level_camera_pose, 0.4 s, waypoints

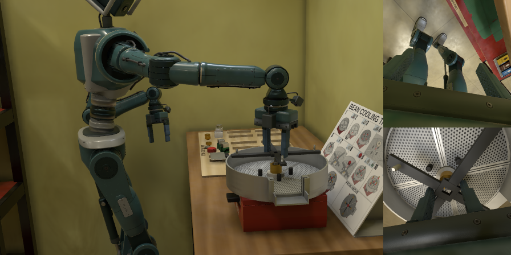R 216 364 1148, -1 100 0, 73 0 -68, 45. L -170 512 1877, 7 97 -23, 66 -21 -72, 110. Base. Camera 549, -1 24 97, 100 5 0
R554591537499600500573500432045 L457628719507597477566479428110 B500500500

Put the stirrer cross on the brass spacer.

R554593537499600500573500432033
